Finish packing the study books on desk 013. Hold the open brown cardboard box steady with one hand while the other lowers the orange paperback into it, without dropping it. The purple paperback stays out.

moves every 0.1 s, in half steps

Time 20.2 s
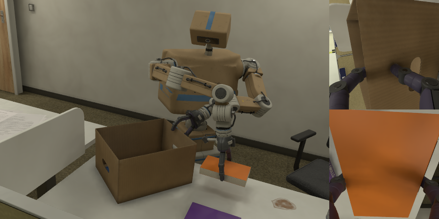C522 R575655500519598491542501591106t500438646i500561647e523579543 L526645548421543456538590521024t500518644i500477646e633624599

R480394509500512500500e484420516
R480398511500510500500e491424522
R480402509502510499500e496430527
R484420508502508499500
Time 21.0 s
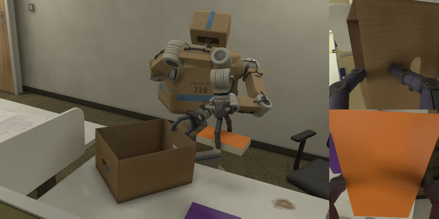C522 R569625502518598489552500585106t500438646i500561647e518557549 L526645548421543456538590521024t500518644i500477646e633624599

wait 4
R501498504
hold
hold
hold
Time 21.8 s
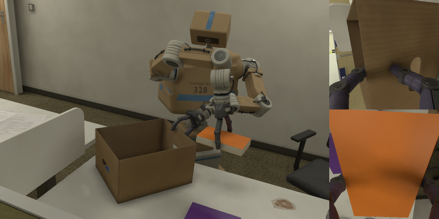C522 R569626501518598489552500585106t500438646i500561647e519557549 L526645548421543456538590521024t500518644i500477646e633624599

R478496510500504500500
R455494516500510500500e446486497
R429494522500514500500e422478501
R412496528501516502500
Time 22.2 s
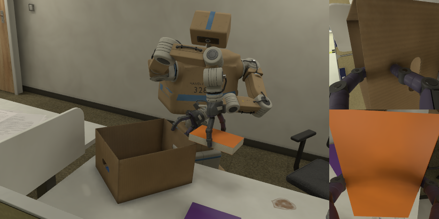C522 R562626503518598488557500583106t500438646i500561647e506554549 L527645548421543456538590521024t500518644i500477646e633624599

R406496528500518500500e408490508
R406494528500518500500e410490516
R406494528501518502500e415498518
R404494529503520501500e419504522
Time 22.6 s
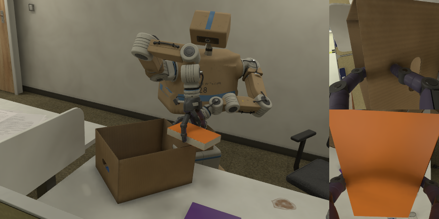C522 R539625509515598485569500573106t500438646i500561647e484553552 L526645548421543456538590521024t500518644i500477646e633624599

R404496529503520501500e422510525
R405494526501518502500e426506532
R405494526501518502500e431504539
R406496528501518502500e433514538
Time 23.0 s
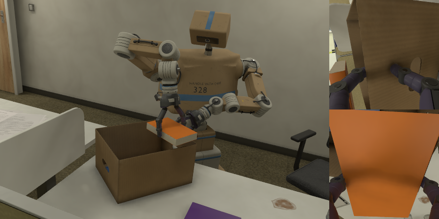C522 R517625514513598483579500562106t500438646i500561647e466554560 L526645548421543456538590521024t500518644i500477646e634624599

R403498527501520502500e432526536
R405504524501520502500e438534534
R417528516501514502500e447544525
R432554506501510502500e458552514
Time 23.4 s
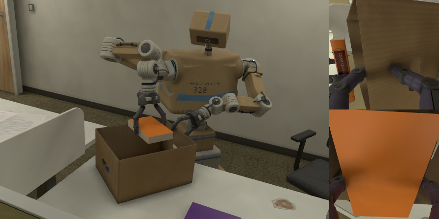C522 R497629519511598482586500551106t500438646i500561647e451563568 L526645548421543456538590521024t500518644i500477646e634624599

R453574497
R467586490501502502500
R475588488
R476588487
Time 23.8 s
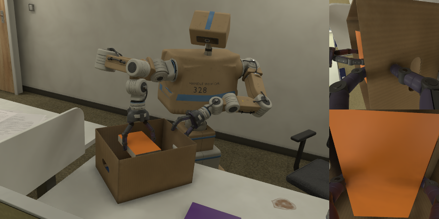C522 R489645517510598482587500549106t500438646i500561647e446574568 L526645548421543456538590521024t500518644i500477646e634624599

R477586489e493552492
R480580492e494550494
R485564494e496538495
R492544496e504526492
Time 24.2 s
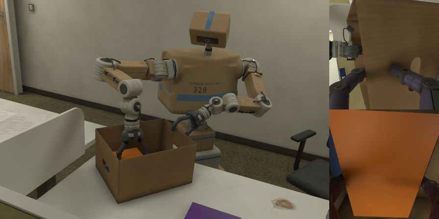C522 R484665514510598482587500548106t500438646i500561647e445584567 L526645548421543456538590521024t500518644i500477646e634624599

R497530499
R501518502
hold
R501500504
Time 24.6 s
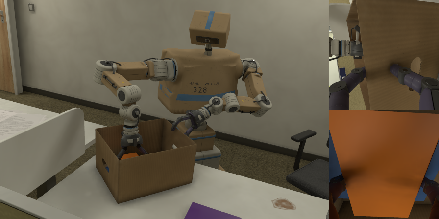C522 R483671513510598482588500548106t500438646i500560647e445586566 L527645548421543456538590521024t500518644i500477646e634624599

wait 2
R501502502t500514502i500479502
Rt500505501i500493501
Rt500499500i500501500
Rt500497500i500503500
Rt500495500i500504500
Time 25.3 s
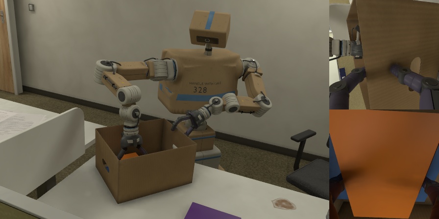C522 R483672513510598482587500548111t500435646i500563646e445586566 L526645548421543456538590521024t500518644i500477646e634624599

R501498504t500490500i500512500
Rt500492500i500514499
Rt500494500i500512499
Ri500502500
Ri500497501
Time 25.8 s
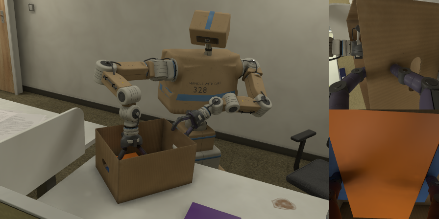C522 R483672513510598482587500548126t500425646i500577646e445586566 L526645548421543456538590521024t500518644i500477646e634624599

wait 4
R503494501
hold
hold
R501496502
hold
R501494502 Lt500493498i500517494
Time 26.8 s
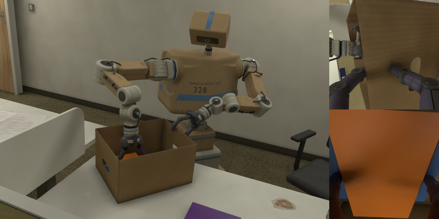C522 R483672513510598482587500548126t500425646i500574647e445586566 L526645548421543456538590521024t500518644i500477646e634624599

R503478503 Lt500506504i500503501
R506460504 Lt500534507i500472505
R506452504 L501500502t500554502i500452501
R505452502 Lt500551498i500452498
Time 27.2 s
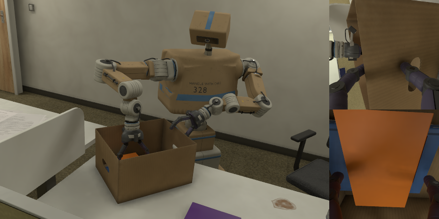C522 R484665513510598482587500548126t500425646i500574647e445584567 L526645548421543456537590521074t500547651i500456651e634624599

R504454494 Lt500527495
R503458484 L504492505t500510497
R502462476 L508480506i500497499
R499468473 L517464511
